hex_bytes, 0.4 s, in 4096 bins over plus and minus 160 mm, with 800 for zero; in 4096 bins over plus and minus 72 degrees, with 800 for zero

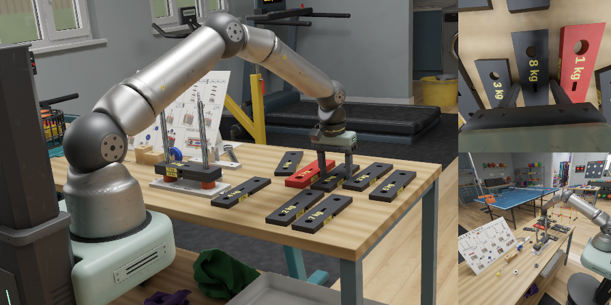R 247 499 1391, 4 100 6, -82 0 57, 64. Base. Camera 1294, -3 28 96, 100 9 0

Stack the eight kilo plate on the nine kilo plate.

7FB8047BA80080B80097F800800800
